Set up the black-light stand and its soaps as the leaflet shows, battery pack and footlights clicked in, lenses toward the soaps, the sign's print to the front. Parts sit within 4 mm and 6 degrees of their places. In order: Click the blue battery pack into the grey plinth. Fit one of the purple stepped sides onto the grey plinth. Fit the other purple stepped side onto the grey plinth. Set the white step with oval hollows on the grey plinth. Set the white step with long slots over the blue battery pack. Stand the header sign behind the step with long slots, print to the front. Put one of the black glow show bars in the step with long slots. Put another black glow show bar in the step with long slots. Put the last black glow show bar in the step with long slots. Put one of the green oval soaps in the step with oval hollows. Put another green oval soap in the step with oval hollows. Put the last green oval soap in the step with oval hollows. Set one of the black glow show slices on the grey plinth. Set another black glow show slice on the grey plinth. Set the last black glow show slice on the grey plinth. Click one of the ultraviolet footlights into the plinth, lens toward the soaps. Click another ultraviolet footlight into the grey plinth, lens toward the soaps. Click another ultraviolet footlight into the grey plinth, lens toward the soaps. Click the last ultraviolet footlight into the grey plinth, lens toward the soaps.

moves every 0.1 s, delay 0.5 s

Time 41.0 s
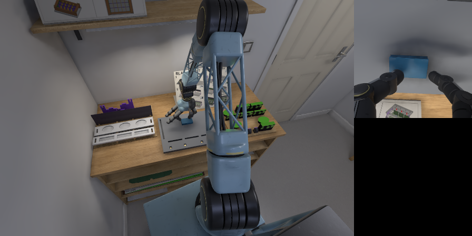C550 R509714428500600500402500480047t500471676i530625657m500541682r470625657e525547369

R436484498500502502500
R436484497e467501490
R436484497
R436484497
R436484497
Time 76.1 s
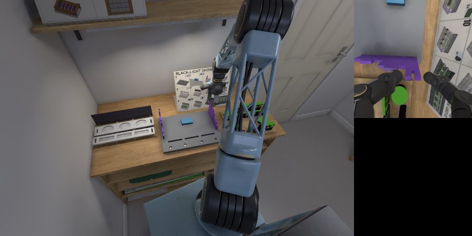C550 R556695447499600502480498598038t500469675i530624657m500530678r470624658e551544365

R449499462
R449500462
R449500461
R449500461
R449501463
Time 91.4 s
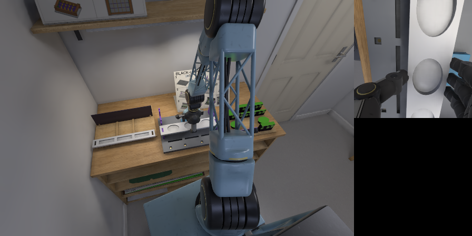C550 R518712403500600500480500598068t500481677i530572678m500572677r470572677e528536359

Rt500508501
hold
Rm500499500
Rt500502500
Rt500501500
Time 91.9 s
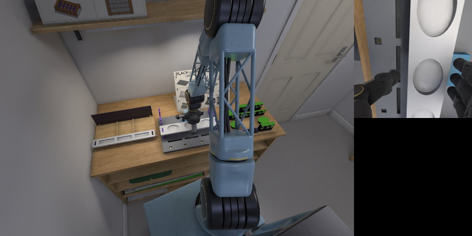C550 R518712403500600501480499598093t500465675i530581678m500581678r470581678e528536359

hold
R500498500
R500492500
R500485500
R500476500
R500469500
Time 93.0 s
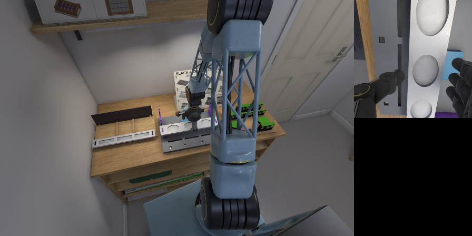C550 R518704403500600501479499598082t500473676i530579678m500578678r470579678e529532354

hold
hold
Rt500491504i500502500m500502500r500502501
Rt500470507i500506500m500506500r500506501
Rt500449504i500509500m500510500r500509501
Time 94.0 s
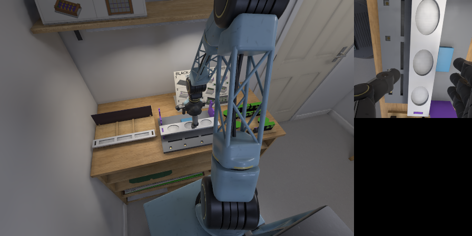C550 R518693403500600501480499598103t500457681i530583678m500583678r470583678e530525345

R499499500t500500499i500498500m500498500r500498500
R495498498t500504499i500495500m500495500r500494500
R489497495t500507500i500492500m500492500r500492500
R482497492t500510500i500491500m500490500r500490500
R476499490t500510500i500490500m500490500r500490500
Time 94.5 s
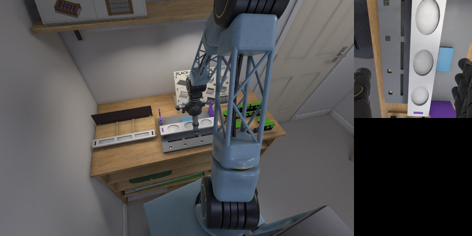C550 R518693403500600501480499598152t500409677i530590678m500591678r470591678e530525345

R471500488t500509500i500490500m500490500r500490500
R468500487t500507499i500490499m500490499r500490499
R466499486t500506499i500490499m500489499r500490499
R464500486t500506500i500490500m500489500r500490500
R464500486t500507500i500490500m500489500r500490500
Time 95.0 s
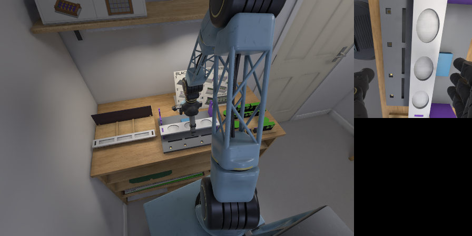C550 R512692400500600501480499598139t500417677i530580679m500580678r470580679e528524343

R464501486t500508499i500489500m500489500r500489500
R464502487501500501500t500509500i500488500m500489500r500488500
R464503489503499501500t500509500i500488500m500489500r500488500
R464504490t500510500i500488500m500488500r500488500
R463505491t500510500i500495500m500495500r500495500
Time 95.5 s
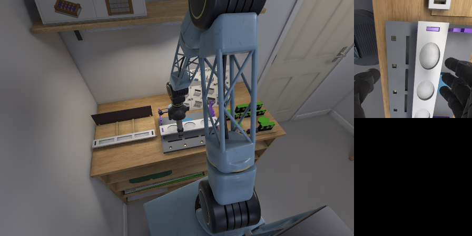C550 R494692393500600501480499598113t500427676i530564678m500563678r470564678e517523340

R462506494t500510500i500495500m500495500r500495500e481507503
R462507496t500510500i500497500e481509504
R463508497t500510500e478510504
R463509498t500503500i500497500m500497500r500497500
R463511500t500514498i500491499m500491499r500491499
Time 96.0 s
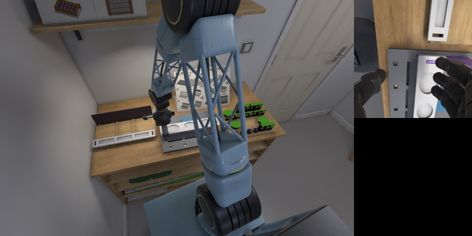C550 R474694387500600503479497598083t500440676i530547678m500546678r470547678e505523338

R463511502t500502500i500499500m500499500r500499500
R464512503t500504500i500499500m500500501r500499500
R464513504t500498500i500504500m500504500r500504500
R464513505t500499500i500503500m500503500r500503500
R465513505
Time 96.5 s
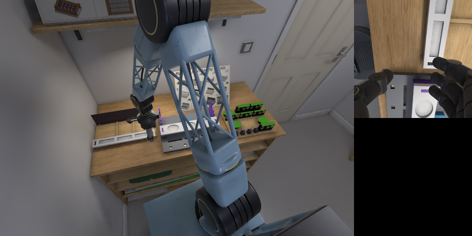C550 R453698386500600503479497598068t500451676i530543678m500543678r470543678e493528339

R465514505
R465514506
R467513505
R470511504
R474510504
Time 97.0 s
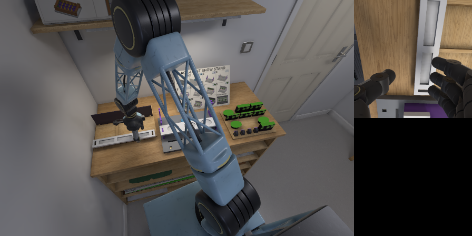C550 R434705388500600503479497598064t500455676i530542678m500542678r470542678e479537343

R478509503
R486508502
R492506501
R497504501
hold
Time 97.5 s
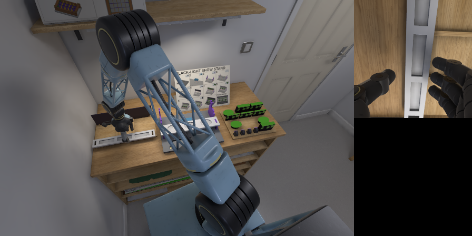C550 R416712391500600503479497598064t500455676i530543678m500543678r470543678e467547346

hold
hold
R500506500
R500512500
R500514500
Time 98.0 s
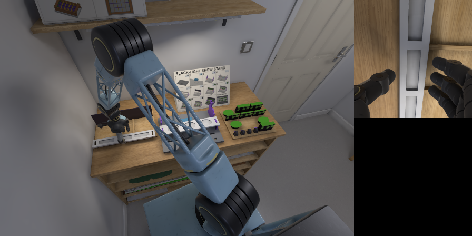C550 R410716392499600503479497598064t500455676i530543678m500543678r470543678e462552347

R500512500
R501507500
hold
hold
hold
R500500500t500502500i500498500m500498500r500499500
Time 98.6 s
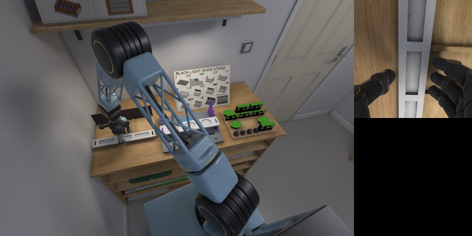C550 R410720392499600503479497598064t500455676i530543678m500543678r470543678e460555348

Rt500505500i500495500m500495500r500495500
Rt500508500i500492500m500492500r500492500
Rt500505500i500495500m500495500r500495500
Rt500505500i500495500m500495500r500495500
Rt500506499i500497500m500497500r500497500
Rt500521495i500490498m500490498r500490498
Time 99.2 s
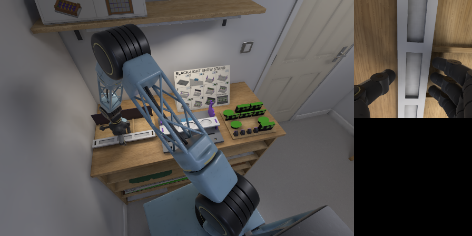C550 R410721392499600503479497598063t500456676i530542678m500542678r470542678e459556349

Rt500534488i500483496m500483496r500483496
R500498500t500536487i500481495m500481495r500481495
R500485500500501500500t500534488
R501470500t500531490
R504455500t500529490i500482496m500482496r500482496
R511447500t500528491i500483496m500483496r500483496
R527451501m500484496r500484496
R545463502500500500500t500527491i500484496
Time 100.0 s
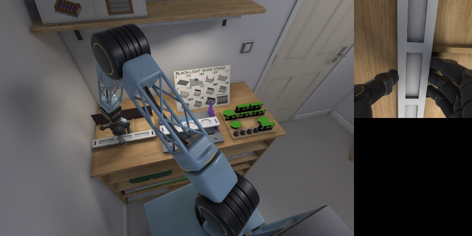C550 R410721392499600503479497598050t500463675i530536678m500536678r470536678e459556349

R557480504
R562493504
R563499505
R563499508
R563499512e536491509
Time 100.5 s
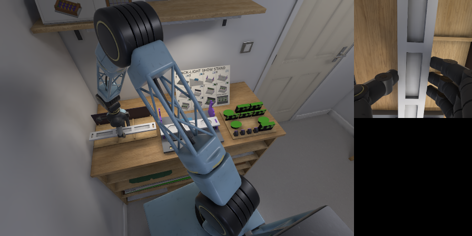C550 R416699392499600504480496598050t500463675i530536678m500536678r470536678e471540341

R562499516e536494510
R560500520e534497511
R558500523
R556499528
R556499531
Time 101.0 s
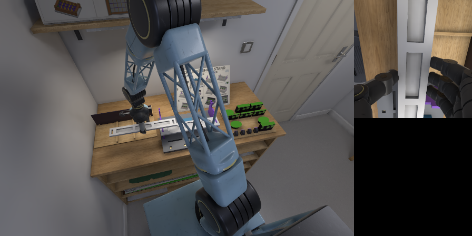C550 R449694394499600504479496598050t500463675i530536678m500536678r470536678e490530340

R554499533
R552500534
R549501533
R544503529
R531507521
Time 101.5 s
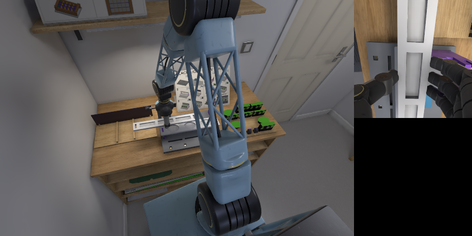C550 R481694405499600504479496598050t500463675i530536678m500536678r470536678e510528346

R518510512
R507507505
hold
hold
hold
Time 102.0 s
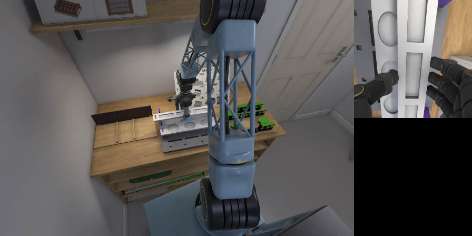C550 R509695423499600503480497598050t500463675i530536678m500536678r470536678e526532354

hold
R500502501
R499504501
R499505501
R499504501
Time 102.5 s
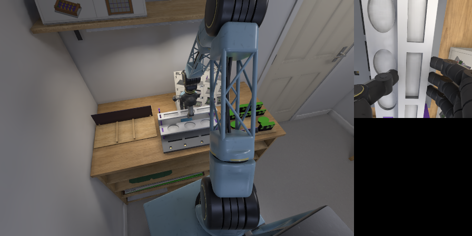C550 R514698426499600504480496598050t500463675i530536678m500536678r470536678e528535358

R500504500
R500505500
R500505500
R500504500
R500504499
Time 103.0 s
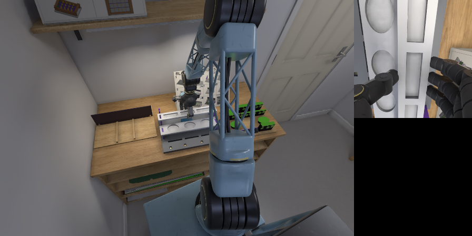C550 R513699426499600504480496598050t500463675i530536678m500536678r470536678e528536359

R500504499
R500504500
R500503500
R500499500
hold
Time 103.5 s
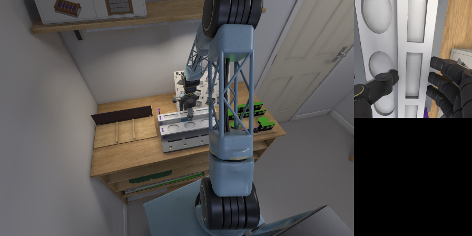C550 R513702427499600504480496598050t500463675i530536678m500536678r470536678e527537361

hold
hold
hold
hold
R500500500t500521495i500488498m500488498r500488498
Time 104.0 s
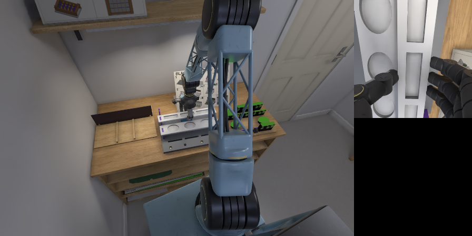C550 R513703427499600504480496598050t500463675i530536678m500536678r470536678e527538361

Rt500507498i500496499m500496499r500496499
Rt500499500i500501500m500501500r500501500
hold
Ri500501500m500501500r500501500
Rt500499500i500501500m500501500r500501500
Rt500498500i500503500m500503500r500503500
Rt500494500i500506500m500506500r500506500
Rt500494500i500505500m500505500r500505500
Rt500496500i500503500m500503500r500503500
hold
R500496500
R500492500
R500486499
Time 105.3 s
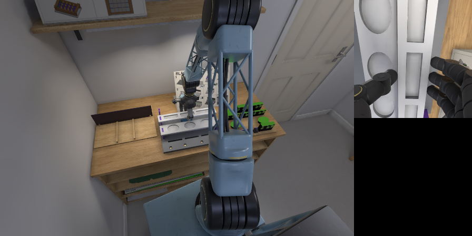C550 R513703427499600504480496598058t500459676i530540678m500540678r470540678e527538361

R500484499
R500489500
hold
hold
hold
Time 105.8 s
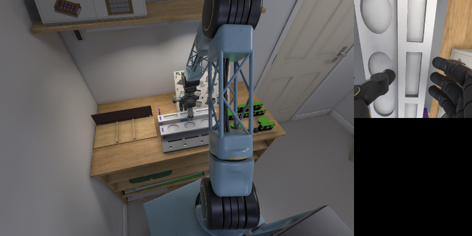C550 R513702427499600504480496598064t500455675i530543678m500543678r470543678e527537360

R496486500500495500500t500502500i500498500m500498500r500498500
R489474500500489500500t500505500i500495500m500495500r500495500
R477474501499481500500t500508500i500492500m500492500r500492500
R467483502499474500500t500511500i500489500m500489500r500489500
R463492503499470500500t500512500i500488500m500488500r500489500
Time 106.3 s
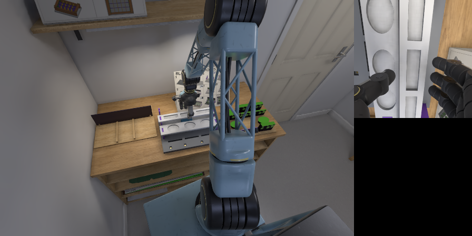C550 R513697426499600504480496598064t500455675i530543678m500543678r470543678e528535357

R463496502499469500500t500512500i500488500m500488500r500488500
R463499501499469500500t500503500i500499500m500499500r500499500
R463501503499469500500t500514496i500493498m500493498r500492498
R463502502499470501500t500501500i500498500m500498500r500498500
R464501502499470501500t500501500i500499500m500499500r500499500
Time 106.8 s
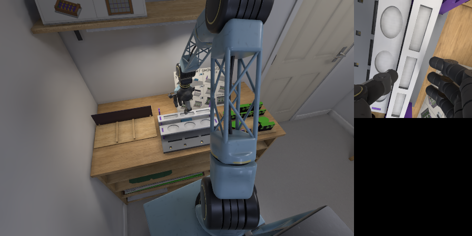C550 R504688427499600503454497589051t500462676i530536678m500536678r470536678e528531353

R464500502499469501500t500510497i500494499m500494499r500495499
R463501502499469501500t500499501i500500501m500500501r500500501
R463501502499469501500t500501500i500499500m500499500r500499500
R464501502500469502500t500509498i500494499m500494499r500494499
R464501502500470502500t500500501i500499500m500499500r500499500
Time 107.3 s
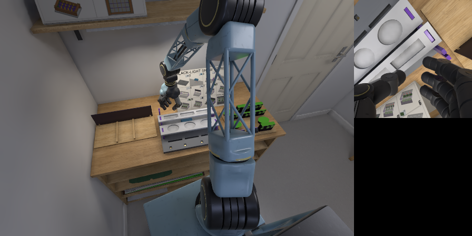C550 R484687428498600500413499548025t500476674i530524677m500524677r470524677e526535358

R464501502499470502500t500506498i500496499m500496499r500496499
R463501502499469502500t500493502i500503501m500503501r500503501
R464501502500469502500t500494502i500503501m500503501
R464501502500469503500e495521516
R464501502500469503500e495523517
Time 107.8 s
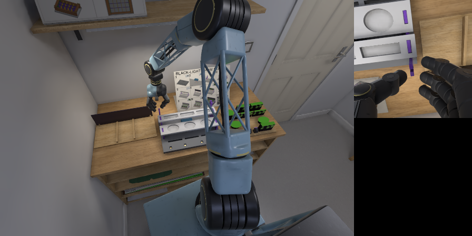C550 R464688430498600497400498491021t500478674i530522677m500522677r470522677e523543366

R464501503500470503500
R463501502500470503500
R463501501500469503500
R464501502500469503500
R464501502500470503500
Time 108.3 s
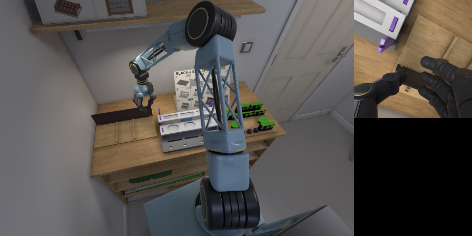C550 R444688431497600494422494437023t500476675i530522678m500522678r470522678e520553375

R463502502500470504500
R461504502501471504500
R461507503501475503500
R468511501500483502500
R480515501500490501500
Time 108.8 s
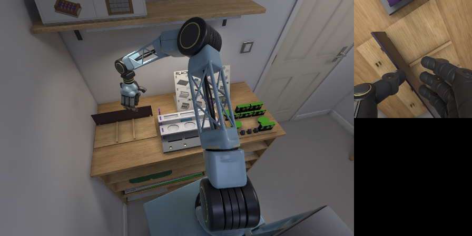C550 R424688432497600492470491405024t500475676i530523678m500523678r470523678e513566382

R492510501
R499503500501499501500
hold
hold
R501510501500501501500
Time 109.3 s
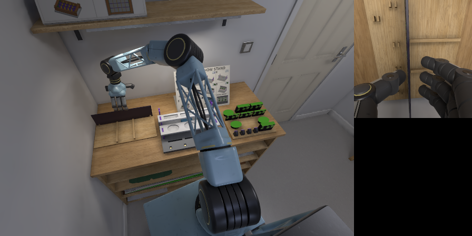C550 R405692433496599490518490402024t500475676i530523678m500523678r470523678e501581387

R502519501501501502500
R502524501
R501521501e500513505
R500513500e500509504
Re500502501
